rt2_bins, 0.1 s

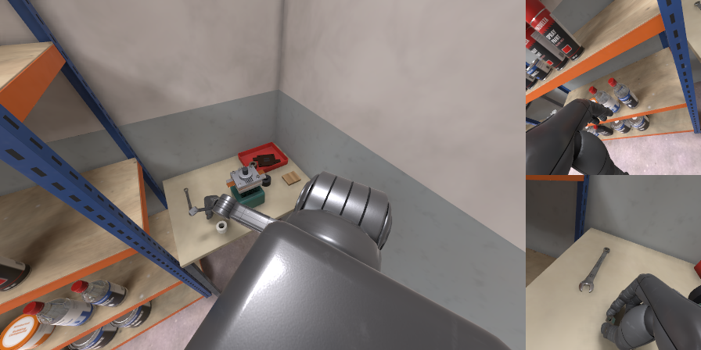R 457 -280 17, 23 26 -94, 82 -57 5, 4, tips 16 31 124, 16 55 126, 6 45 65, -10 42 57, -21 41 52. L 329 199 142, 0 0 -100, -100 8 0, 96, tips 15 12 123, 21 -106 124, 4 -106 125, -13 -107 122, -28 -104 102. Base. Head -58 47. Camera 31 -68 717, 36 -57 -74, -85 -53 0

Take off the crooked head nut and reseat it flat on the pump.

0 128 128 127 128 128 128 255 128 128 128 128 128 128 128 128 128 128 128 128 128 128 128 128 128 128 128 128 128 0 128 128 128 128 128 128 128 128 128 128 128 128 128 128 128 128 128 128 128 128
